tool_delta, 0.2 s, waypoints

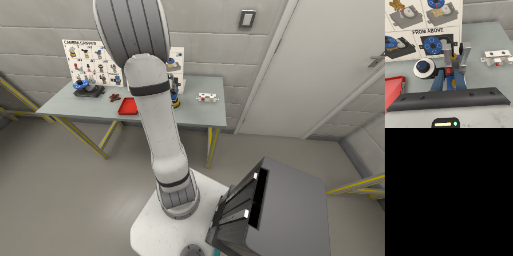R -150 479 680, 8 70 70, 99 -2 -10, 25. Base. Head -62 52. Camera 632, 0 79 62, 100 0 0

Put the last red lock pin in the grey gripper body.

R521502465500501500500 B500500500 E502500
